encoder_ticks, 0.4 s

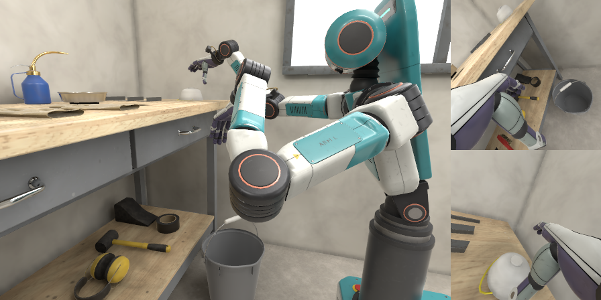R joints 101 26 -16 69 11 -86 37, 817 -375 987, 50 4 -87, 71 -59 38, 93, tips 15 -37 105, 21 131 99, 4 132 103, -13 133 99, -32 124 76. L joints 81 41 -39 132 69 -97 33, 506 79 773, 0 0 -100, -77 64 0, 93, tips 15 10 122, 21 -103 119, 4 -105 123, -13 -106 119, -28 -101 98. Torso joints 96. Camera 311 804 932, 28 -93 -23, -96 -29 1
3194,2346,1867,2837,2170,1072,2471,93,15,-37,105,21,131,99,4,132,103,-13,133,99,-32,124,76,2970,2509,1601,3554,2829,939,2428,93,15,10,122,21,-103,119,4,-105,123,-13,-106,119,-28,-101,98,96

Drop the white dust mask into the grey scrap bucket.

3255,2299,1862,2615,2151,1113,2493,93,15,-37,105,21,130,100,4,132,104,-13,133,100,-32,124,77,2970,2509,1601,3554,2829,939,2429,93,15,10,122,21,-103,119,4,-105,123,-13,-106,119,-28,-101,98,96
